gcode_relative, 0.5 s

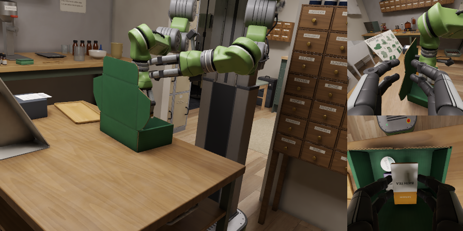R 569 35 959, -1 -1 -100, 12 99 -1, 49, tips 18 -33 146, 18 32 146, -18 32 146, -18 -33 146. L 632 167 1137, 25 -93 -27, -97 -23 -10, 24, tips 18 20 147, 18 -20 147, -18 -20 147, -18 20 147. Base. Camera 1289 774 1277, -75 -60 -30, -64 76 9

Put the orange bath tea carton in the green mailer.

T1 G91 G1 X3.1 Y19.2 Z-61.3 A-0.1 B-0.1 C0.3 S33.8
T2 G91 G1 X-0.1 Y-0.4 Z0.1 A0.0 B0.0 C0.0 S23.2
